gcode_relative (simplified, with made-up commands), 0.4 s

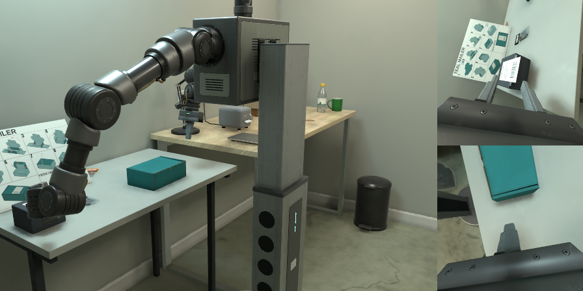R 443 -163 163, -1 26 -97, 100 5 0, 0. L 352 610 117, 79 -48 -37, -42 0 -91, 48. Base. Camera -691 1193 568, 56 -79 -25, -82 -58 0

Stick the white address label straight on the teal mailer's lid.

T2 G91 G1 X8.7 Y-5.2 Z-7.4
